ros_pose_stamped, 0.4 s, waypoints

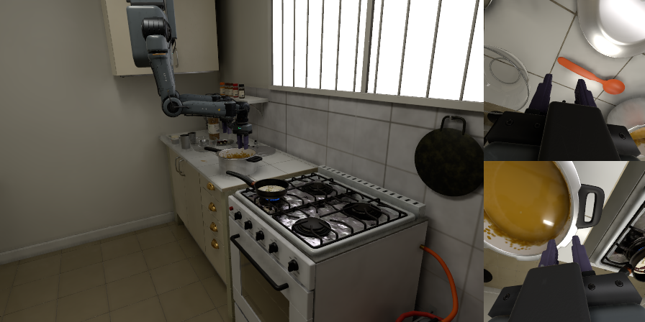R 426 -164 171, 0 0 -100, 74 -67 0, 26. L 395 329 154, 0 0 -100, 53 -85 0, 41. Base. Camera 175 -1784 607, 14 94 -30, 99 -16 -4
right_pose: {position: {x: 0.4261, y: -0.1637, z: 0.1706}, orientation: {x: 0.914, y: 0.407, z: 0.002, w: 0.002}}
right_gripper: {position: 0.0263}
left_pose: {position: {x: 0.3954, y: 0.3288, z: 0.1545}, orientation: {x: 0.961, y: 0.276, z: -0.001, w: 0.000}}
left_gripper: {position: 0.0405}
base: {forward: 0.0000, left: 0.0000, turn_left: 0.000}

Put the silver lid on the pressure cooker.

right_pose: {position: {x: 0.4256, y: -0.1638, z: 0.1703}, orientation: {x: 0.913, y: 0.407, z: 0.001, w: 0.002}}
left_pose: {position: {x: 0.3947, y: 0.3287, z: 0.1543}, orientation: {x: 0.961, y: 0.276, z: -0.001, w: 0.001}}
base: {forward: 0.0939, left: 0.0251, turn_left: -0.136}
